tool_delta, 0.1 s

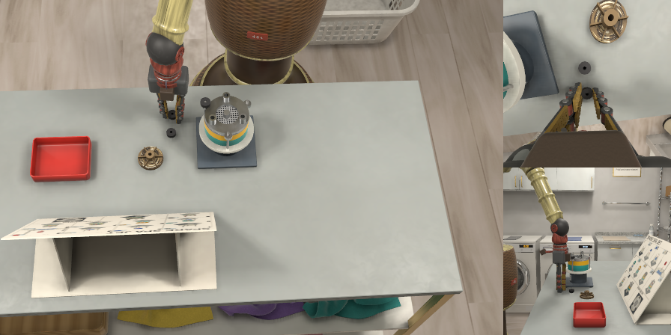R -129 1497 922, 0 100 0, -100 0 6, 22. Base. Camera 1522, 5 89 46, 100 -5 0

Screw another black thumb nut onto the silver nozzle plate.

R500500479500500498493
